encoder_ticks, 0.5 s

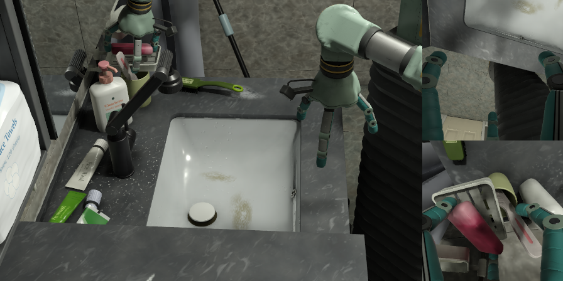R joints 88 68 -84 70 -138 105 146, 515 -623 960, 12 -23 -97, 99 5 11, 103, tips 0 -67 146, 41 24 147, -55 34 147. L joints 103 13 -88 97 -114 114 -43, 453 -6 1045, 0 0 -100, 0 -100 0, 142, tips 0 82 147, 71 -41 147, -71 -41 147. Torso joints 357. Camera 1240 670 1909, -45 -61 -65, -77 63 -6
3045,2823,1093,2842,472,3239,3713,103,0,-67,146,41,24,147,-55,34,147,3220,2197,1043,3156,747,3340,1564,142,0,82,147,71,-41,147,-71,-41,147,357

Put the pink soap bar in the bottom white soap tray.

3041,2782,1075,2755,490,3265,3650,92,1,-61,147,48,28,147,-50,25,147,3220,2197,1043,3157,747,3340,1565,142,0,82,147,71,-41,147,-71,-41,147,357
